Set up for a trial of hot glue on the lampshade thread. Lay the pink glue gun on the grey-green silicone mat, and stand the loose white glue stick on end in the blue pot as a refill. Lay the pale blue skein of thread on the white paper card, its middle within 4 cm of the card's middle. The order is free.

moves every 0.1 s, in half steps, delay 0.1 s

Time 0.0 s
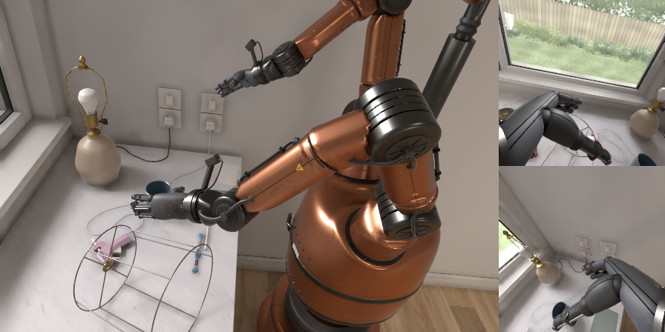C538 R495626489423554466484537592080t513490603i518589604m503590605r489590602e597552503 L469641395467552579591497541081t513510603i518411604m503411605r489410602e559563360

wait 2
Li501500500r500509501
Lm501500500r500536496
Li502500500m502500500r502553473
Lr502543457
Lr502519463
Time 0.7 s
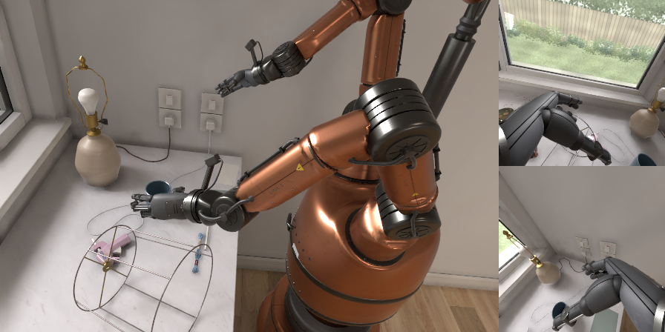C538 R495626489423554466484537592080t513490603i518589604m503590605r489590602e597552503 L469641395467552579591497541081t513510603i519411604m504411605r489448596e559563360

hold
Lr500501494
Lt500499500i500501500m500501500r500499496
R505496506 L498504504497502500500t500488501i500515501m500512500
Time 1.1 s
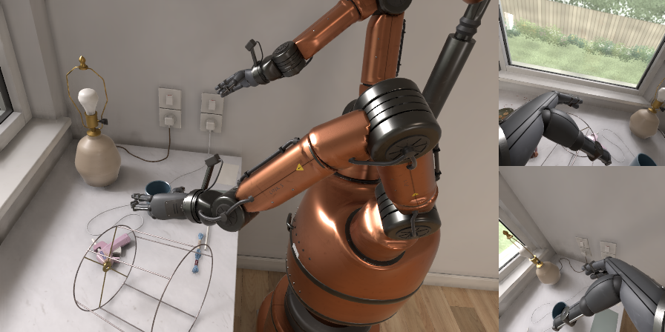C538 R495626489423554466484537592080t513490603i518589604m503590605r489590602e597552503 L469641395467552579591497541081t513511603i520411604m505411605r491467559e559563360

R513488518 L494510508493506501500t500488501
R524482532 L489518518484510504500t500486501i500512500m500512500
R531476542 L483528526477514505500t500493500i500504500m500510500
R533472548 L480536535473516503500t500495500i500504500m500505500
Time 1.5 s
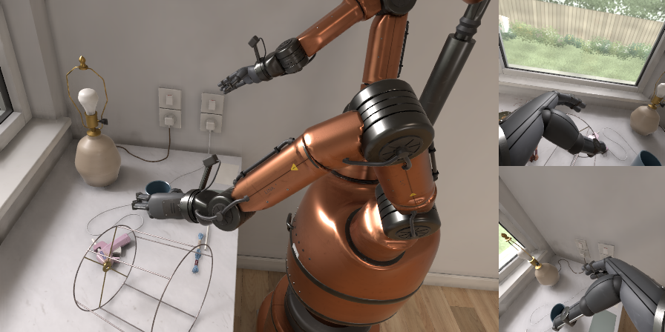C538 R498623493423554466485536592080t513490603i518589604m503590605r489590602e602553506 L467643397469556577593500537061t513498605i520426605m505423605r491466556e557564361

R535472550 L477540534470518503500t500499500i500501500
R535472550 L476540536469520504500t500489500i500505500m500503500r500500499
R536470548 L479540536467520506500t500499500i500501500m500501500
R536470548 L479540536467520506500t501486499i500507500m500508499r500500498
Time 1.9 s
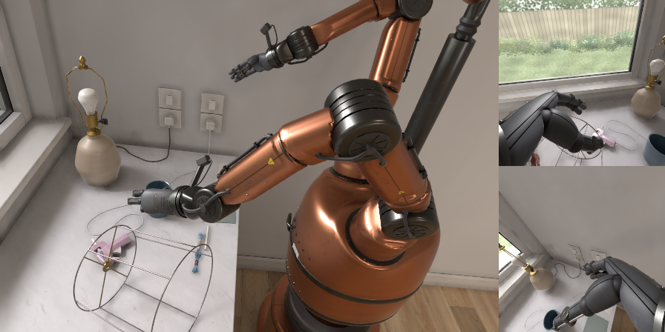C538 R505617503423554465484537592080t513490603i518589604m503590605r489590602e616557510 L463652404477571567597509523050t513492605i520430605m505428605r491466556e549568367

R536472551 L477542537469520504500t500502500i500499500m500501500r500501500
R535472550 L477542537469520504500
R533472548 L479544536469520504500i500497500r500500501
R529474541 L479544536469520504500
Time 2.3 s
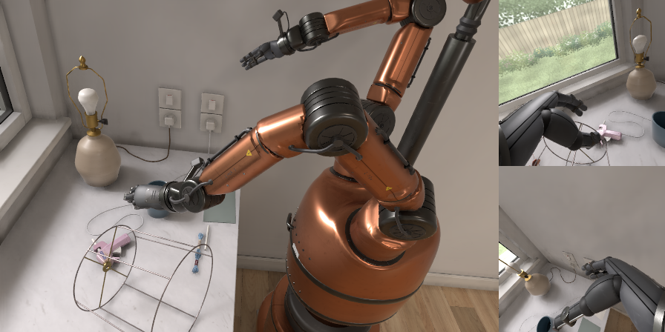C538 R513611514423554465485537592080t513490603i518589604m503590605r489590602e628563513 L458662411484585551599516505044t513488605i520431605m505432605r491467555e541573376

R524480532 L479544536469518504500
R515488519 L479542536470518506500
R505494509 L479544536470520506500
L477546534467520506500
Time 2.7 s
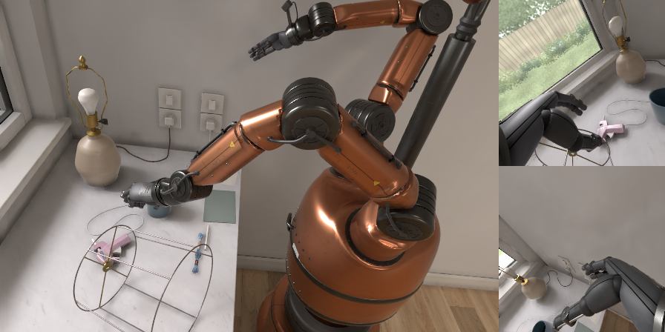C538 R518607521423554465484537592080t513490603i518589604m503590605r489590602e635567515 L453672419487594532597519486047t513491605i520430605m505431605r491466555e535579387

L477546534467520506500
L479546536469518504500
L480546535469518504500
L481546536469520504500
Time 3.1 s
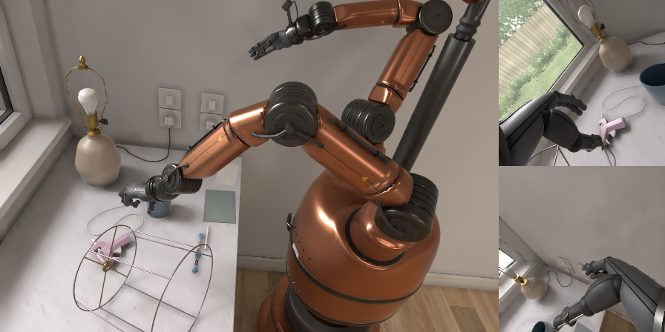C538 R518607521423554465484537592080t513490603i518589604m503590605r489590602e635567515 L448682426486599511593516468047t513491605i520430605m505431605r491466555e530587400

L480548535469520504500
L480548535470520506500
L480548535470520506500
L480552535467520506500
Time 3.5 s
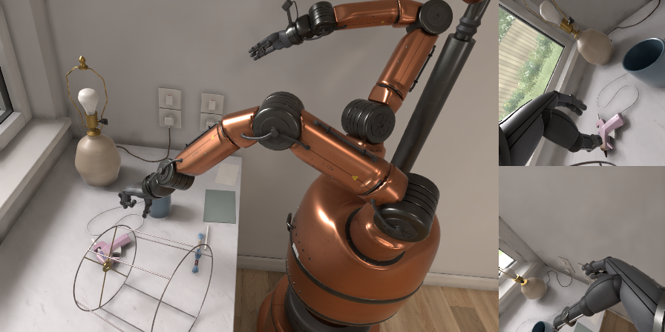C538 R518607521423554465484537592080t513490603i518589604m503590605r489590602e635567515 L444693433483598490587510451047t513491605i520430605m505431605r491466555e527598410

L480558532467518506500
L482566527473516506500
L481578518479514503500
L484574506487510501500
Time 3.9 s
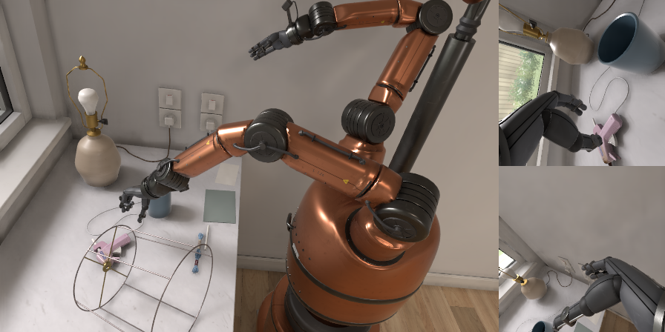C538 R518607521423554465484537592080t513490603i518589604m503590605r489590602e635567515 L440705439477593470579500439047t513491605i520430605m505431605r491466555e525613417

L489554497496504501500
L496530496
hold
R501500501
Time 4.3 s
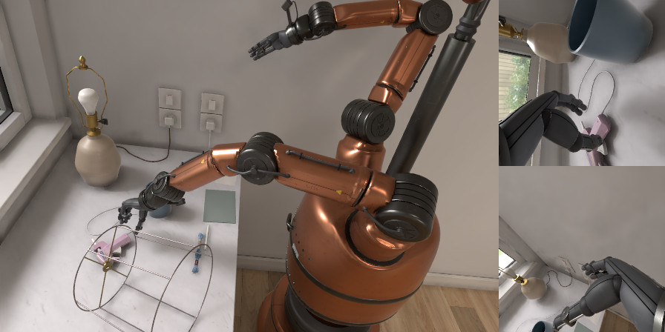C538 R518607521423554465484537592080t513490603i518589604m503590605r489590602e635567515 L437717439475591466576497436047t513491605i520430605m505431605r491466555e523627416

hold
hold
L495508494
L487520485
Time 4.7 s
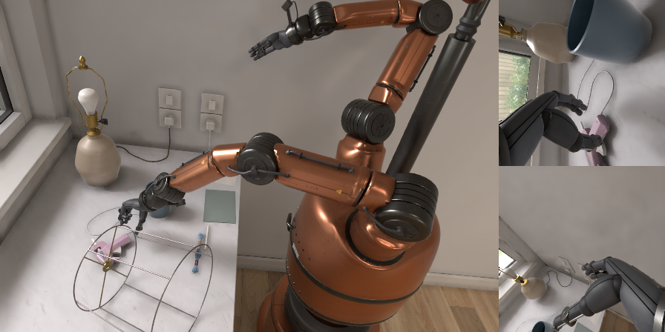C538 R518607521423554465484537592080t513490603i518589604m503590605r489590602e635567515 L437718439475591466576497435047t513491605i520430605m505431605r491466555e523627416

L480536478
L478550476
L484548479
L492536488
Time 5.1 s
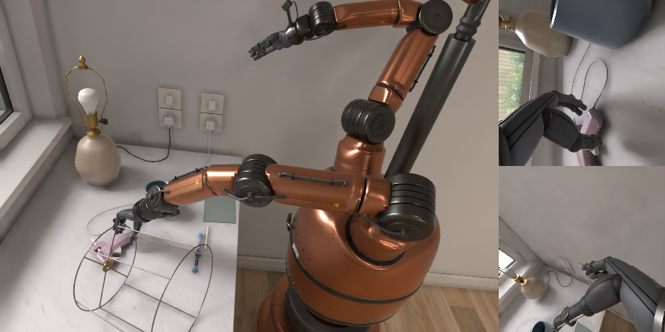C538 R518607521423554465484537592080t513490603i518589604m503590605r489590602e635567515 L433726435475591466577497436047t513491605i520430605m505431605r491466555e522638410

L497518497
L501512499
hold
Li501497500
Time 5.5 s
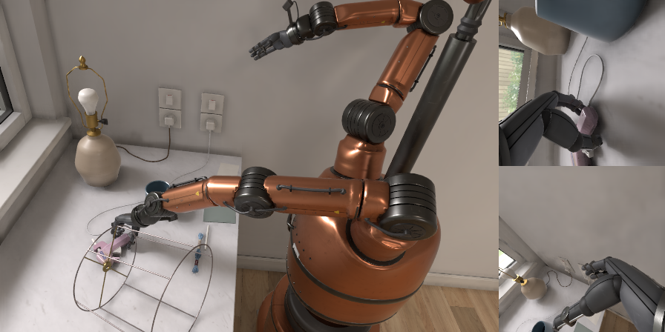C538 R518607521423554465484537592080t513490603i518589604m503590605r489590602e635567515 L432729434474591467576498435046t513491605i519433605m505431605r491466555e523646408

Lt500498500i501500501m500501500
L506506497t500495500i501504501m500505500
L507500496
L506500497t500496500i501505500m500505500
L504500499t500496500i500506500m500505500
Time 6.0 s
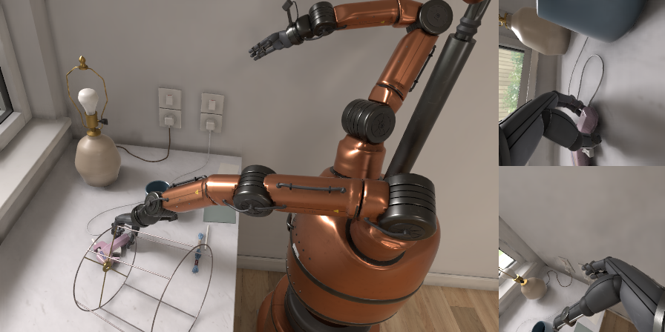C538 R518607521423554465484537592080t513490603i518589604m503590605r489590602e635567515 L432728434474591467576498435039t513487605i520435606m505435605r491466555e522644408

Lt500495500i500507500m500505500
Li500507500m500505500
Lt500495500i500507500m500505500
Lt500499500i500503500m500505500
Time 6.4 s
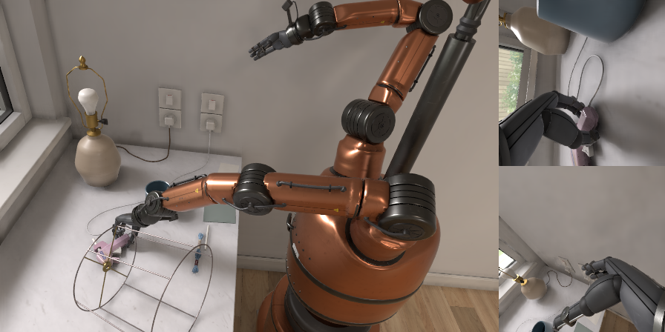C538 R518607521423554465484537592080t513490603i518589604m503590605r489590602e635567515 L433728434475591466576497436029t513483605i520441606m505441606r491466555e522643408

Lt500491498i500506498m500503498
Lt502478493i499512496m500509496r500500498
Lt504466487i498517494m499514494
Lt503474491i498514496m499511496r500500497
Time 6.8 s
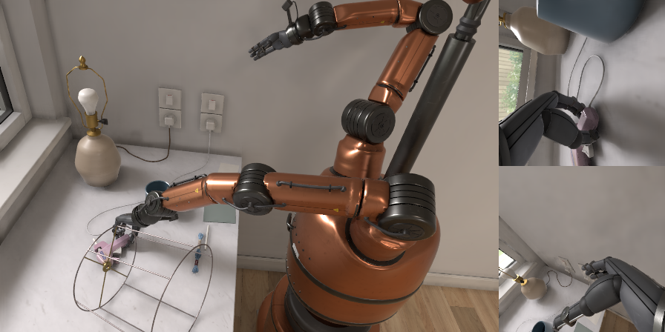C538 R518607521423554465484537592080t513490603i518589604m503590605r489590602e635567515 L433728434475591466576497436026t513481605i520443606m505442605r491466555e522643408

Lt502476492
Lr500500498
Lr500500498
hold
Lr500500498
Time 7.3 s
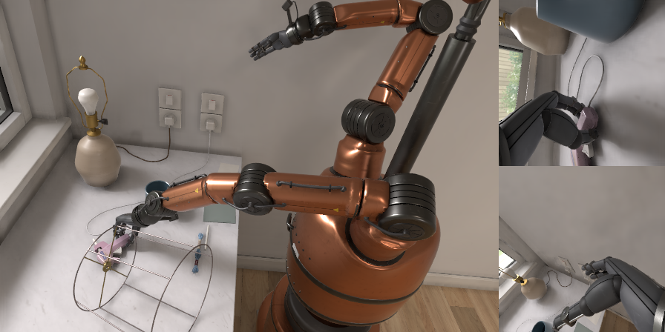C538 R518607521423554465484537592080t513490603i518589604m503590605r489590602e635567515 L433728434475591466576497436025t513481604i519443606m504442605r491466551e522643408

hold
Lr500499498
L501494499
L501484499
L500470500r500499498
L500456500
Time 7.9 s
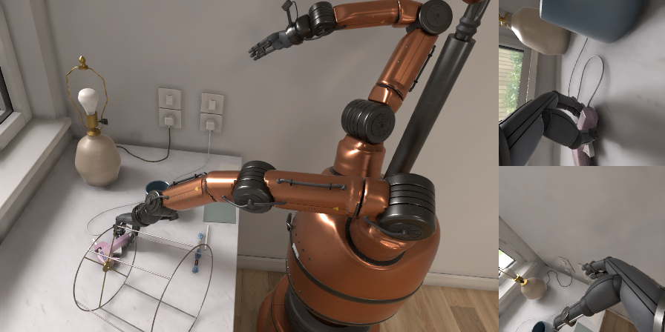C538 R518607521423554465484537592080t513490603i518589604m503590605r489590602e635567515 L433727434475591466576497436025t513480604i519443606m504442605r491465548e522641409

L500454500t502474491r500499499
L500460500t502471489i499516495m500513495
L501474501t503468487i498518494m500515494
Lt503467486i498519493m500516493
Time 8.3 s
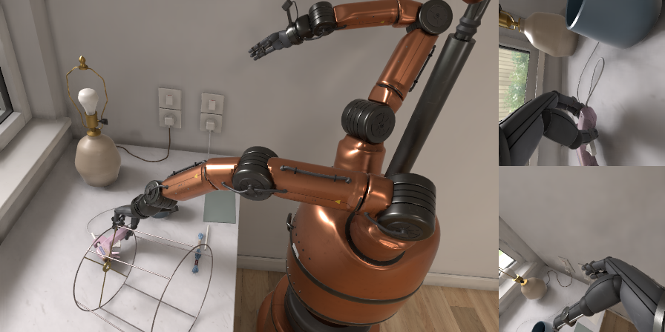C538 R518607521423554465484537592080t513490603i518589604m503590605r489590602e635567515 L433719434475591466576497436025t513480604i520443606m504442605r491464547e521631409

hold
hold
hold
L501480499e496482496
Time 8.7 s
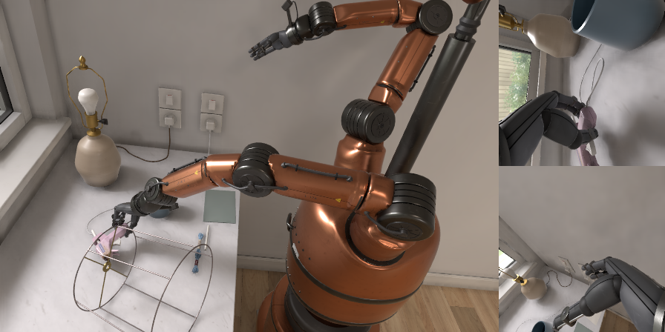C538 R518607521423554465484537592080t513490603i518589604m503590605r489590602e635567515 L433717434475591466576497436024t513480604i521443605m505442605r491464547e521630409

Re501504504 L500460500e499462493
L500432500e502438493
L501412501e505424485
L501392507499502501500
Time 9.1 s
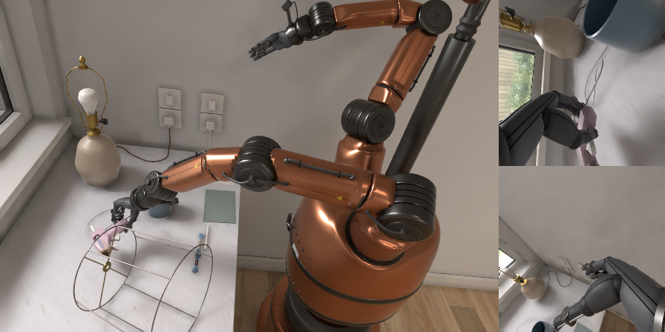C538 R518607522423554465485537592080t513490603i518589604m503590605r489590602e635568516 L433707434475591466576497436024t513480604i521443605m505442605r491464547e521618407

L506396516499504499500
L514406542500512500500
L521424565500520500500
L527448586500526500500
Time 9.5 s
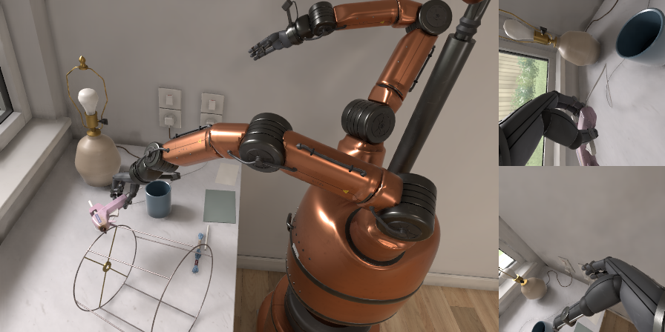C538 R518607521423554465484537592080t513490603i518589604m503590605r489590602e635568516 L435686440472591468572497431024t513480604i521443605m505442605r491464547e524604405

L531468596500530500500
L534482602500532500500
L534486602500532500500
L534490602500532500500
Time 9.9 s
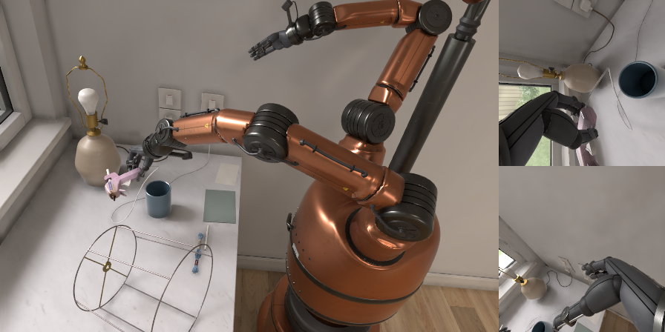C538 R518607521423554465484537592080t513490603i518589604m503590605r489590602e635568516 L441680459467590473558497418024t513480604i521443605m505442605r491464547e524604408

L535492601500532500500
L539498599500534500500
L547508596500536500500
L554522583500538500500t505467486
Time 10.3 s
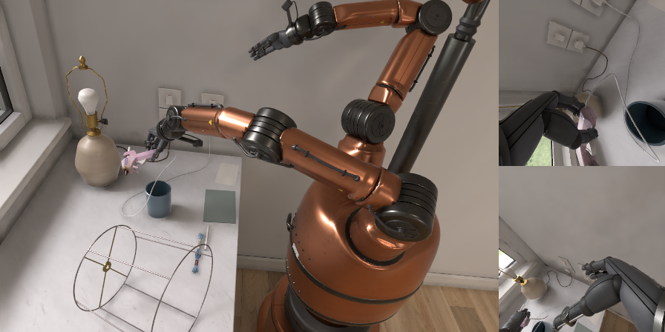C538 R518607521423554465484537592080t513490603i518589604m503590605r489590602e635568516 L448679481461590482536496407024t513480604i521443605m505442605r491464547e525610414

L560532572500538500500
L565546557503538500500
L570558544503538500500
L571570527500536500500
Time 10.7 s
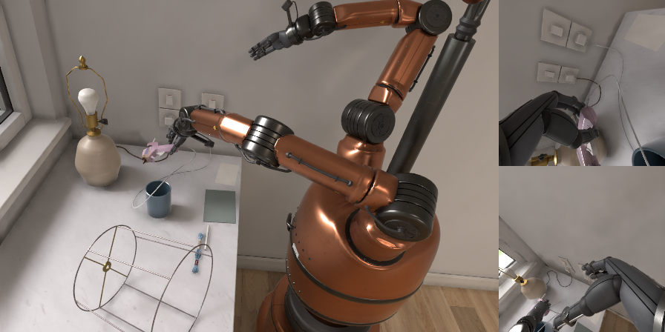C538 R518607522423554465484537592080t513490603i518589604m503590605r489590602e635568516 L461686497458591493509497400024t514480604i521443605m505443605r491464547e525617418

L573576517500534500500
L575578508500532500500
L576576503501532499500
L578572491501530499500
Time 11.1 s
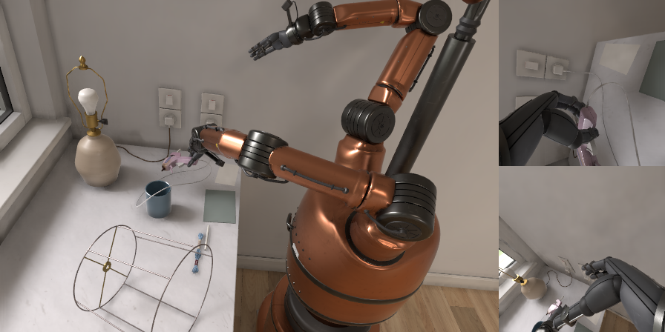C538 R518607521423554465484537592080t513490603i518589604m503590605r489590602e635568516 L476702502458590504483496402024t514480604i521443605m505443605r491464547e523625416

L582564477500526500500
L585546457500518500500
L586530440500510500500
L584518429500506500500
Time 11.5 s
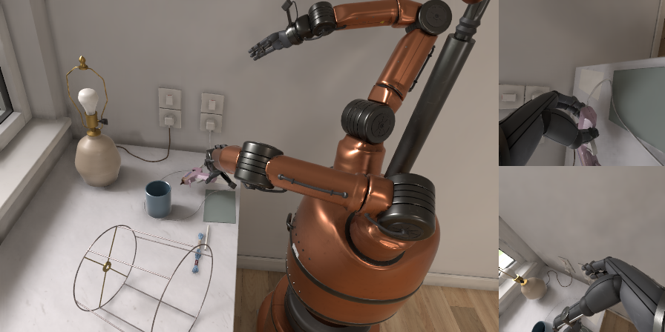C538 R518607521423554465484537592080t513490603i518589604m503590605r489590602e635568516 L494716498459591512465497407024t514480604i521443605m505443605r491464547e522627411

L574514424
L555526436499498499500
L537542455
L521542478
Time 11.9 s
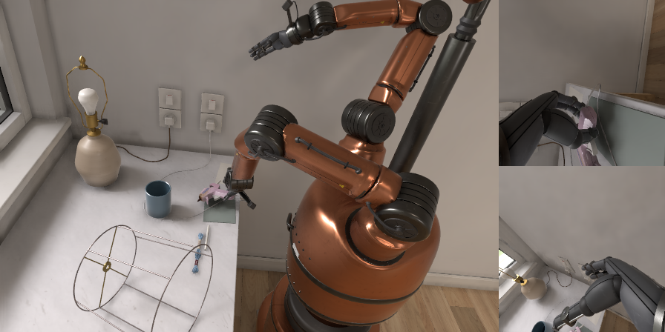C538 R518607522423554465484537592080t513490603i518589604m503590605r489590602e635568516 L509721483459590513463497407024t514480604i521443605m505443605r491464547e526610419

L507530493
L501516499
Lt502467486m500514494
L500500500
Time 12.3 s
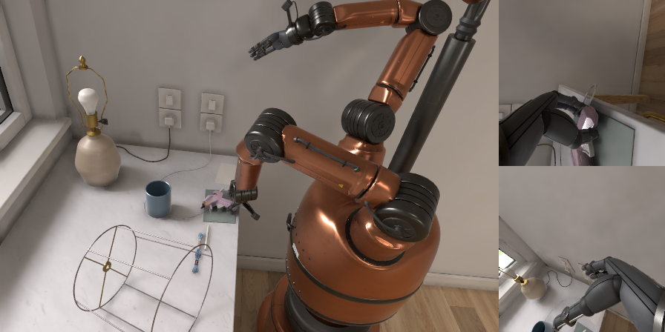C538 R518607521423554465484537592080t513490603i518589604m503590605r489590602e635568516 L512727480459591513463496407024t514480604i521443605m505443604r491464547e527614421

hold
hold
Ri499500500m500494500r500499500
Ri497500500m500472495r500483501
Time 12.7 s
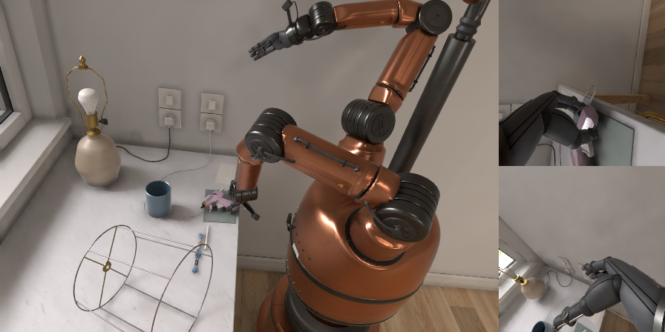C538 R518607521423554465484537592080t513490603i518589604m503589605r489590602e635568516 L512727480459591513463496407024t514480604i521443605m506443604r491464547e527614421

Ri496500500m501453477r501456489
Ri496500500m502458464r502448464
Rm502478467r502466456
Rm501493482r501489467
